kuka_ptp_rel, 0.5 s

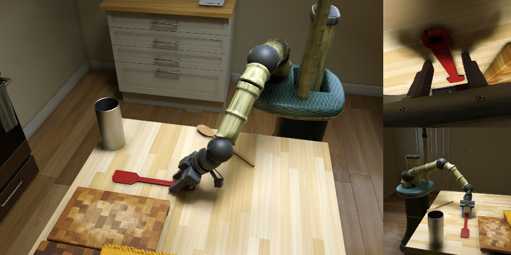R joints -83 63 -13 70 141 -46 104, 353 600 16, 64 0 -77, 0 100 0, 46. Torso joints 686. Camera 139 1347 874, 16 -76 -63, -98 -20 -1

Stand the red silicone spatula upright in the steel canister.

PTP_REL {A1 -0.10, A2 -0.27, A3 -0.09, A4 0.18, A5 -0.07, A6 -0.15, A7 0.08}
GRIP(0.0)
